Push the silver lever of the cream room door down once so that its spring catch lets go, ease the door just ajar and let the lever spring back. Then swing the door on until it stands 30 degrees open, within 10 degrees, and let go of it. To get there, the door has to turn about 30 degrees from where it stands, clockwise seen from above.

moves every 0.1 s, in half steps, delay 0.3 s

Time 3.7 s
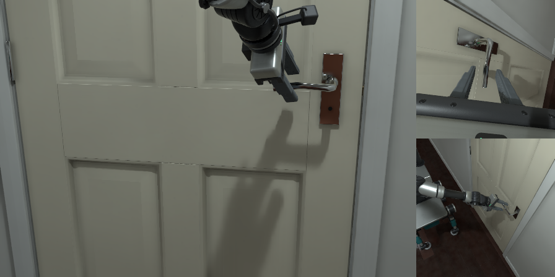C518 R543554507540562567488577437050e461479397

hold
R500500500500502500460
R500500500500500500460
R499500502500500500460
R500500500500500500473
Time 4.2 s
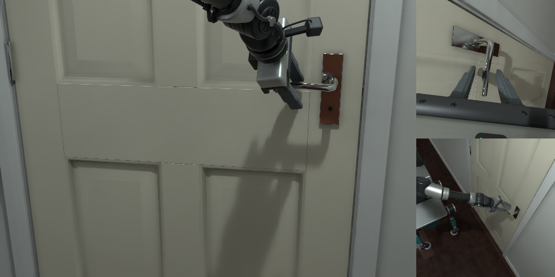C518 R546558511540562567488577437050e462484402

hold
hold
hold
hold
R503506500499502494500
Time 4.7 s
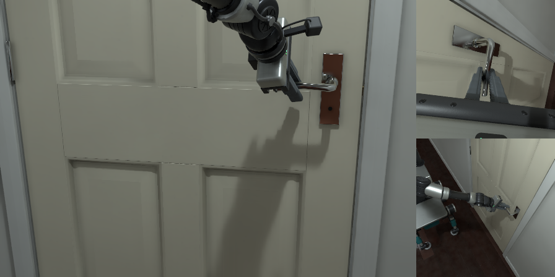C518 R546558511540562567489576437016e462484402

R503512500498502483500
R507522500495502471500
R507530500494502462500
R508534499492502458500
R511532499491502460500e459456625
R514530498489502459500
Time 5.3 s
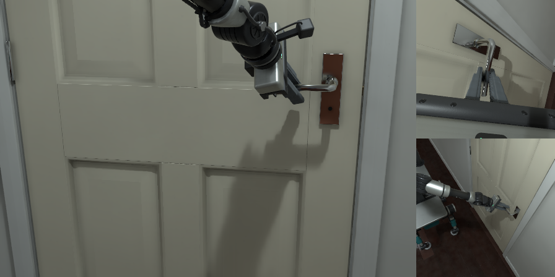C518 R547560511551556566501576435016e460477408

R515530497491502460500
R515528497489500461500
R515524497492500468500
R510520490493502477500
R503516482495504486500
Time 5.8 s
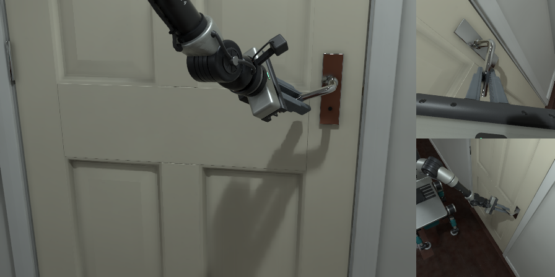C518 R550565510567539562525567430016e453473432

R496512466496506495500
R489510451498508499500
R483508444499510504500
R480506444501510511500
R477500457504508524500
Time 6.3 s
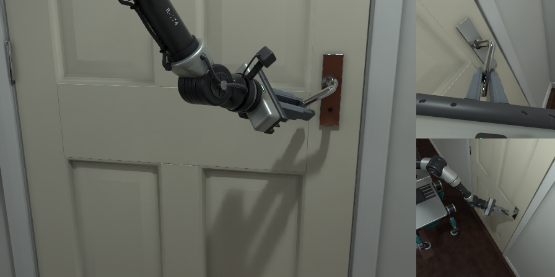C518 R551566506574532559531561427016e451474437

R475494473508506536500
R477490487510502546500e504452430
R478488493512502547500e511462417
R480488497512502547500
R483488499511502544500
